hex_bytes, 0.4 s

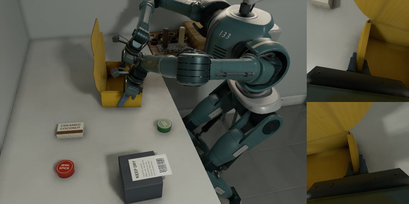R -141 694 1088, -50 87 -3, -5 0 100, 9. L -110 695 859, -45 89 -3, -6 0 100, 9. Base. Camera 718, 2 62 78, 100 -3 0

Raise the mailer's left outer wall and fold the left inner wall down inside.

8067FF7FE800800800EF97BD7F88728528DC808EDB800800800
